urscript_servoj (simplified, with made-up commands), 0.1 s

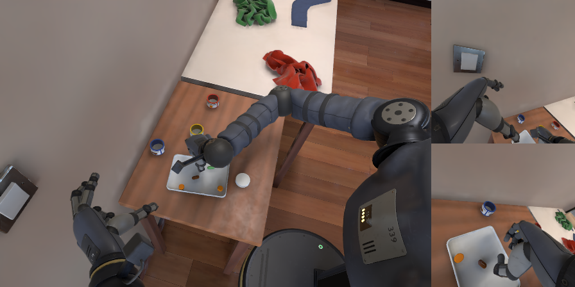R joints 54 33 -63 107 25 -115 103, 537 -202 853, 1 0 -100, 61 -79 1, 18, tips 17 24 106, 17 70 108, 6 44 74, -10 40 66, -22 39 59. L joints 63 34 -35 97 -102 59 -129, 609 57 1144, -3 -83 -55, -97 15 -17, 96, tips 15 12 123, 24 -105 124, 6 -106 125, -10 -40 66, -22 -39 60. Torso joints 649. Base. Camera 431 221 1628, 6 -54 -84, -98 -20 6
right: servoj([0.9440, 0.5809, -1.1005, 1.8628, 0.4419, -2.0095, 1.7953])
right: rq_move(208)
right: set_thumb([0.017, 0.024, 0.106])
right: set_index([0.017, 0.070, 0.108])
right: set_middle([0.006, 0.044, 0.074])
right: set_ring([-0.010, 0.040, 0.066])
right: set_little([-0.022, 0.039, 0.059])
left: servoj([1.0931, 0.5975, -0.6082, 1.6966, -1.7813, 1.0336, -2.2449])
left: rq_move(0)
left: set_thumb([0.015, 0.012, 0.123])
left: set_index([0.024, -0.105, 0.124])
left: set_middle([0.006, -0.106, 0.125])
left: set_ring([-0.010, -0.040, 0.066])
left: set_little([-0.022, -0.039, 0.060])
set_torso([0.649])
set_base([0.000, 0.000, 0.0000])

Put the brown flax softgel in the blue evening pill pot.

right: servoj([1.0780, 0.5304, -1.3113, 1.7972, 0.5994, -2.0138, 2.0633])
right: set_thumb([0.017, 0.024, 0.107])
right: set_little([-0.021, 0.039, 0.060])
left: servoj([1.0946, 0.5972, -0.6079, 1.6956, -1.7803, 1.0347, -2.2449])
left: set_ring([-0.010, -0.040, 0.067])
left: set_little([-0.021, -0.039, 0.060])
set_base([0.000, 0.000, 0.0002])
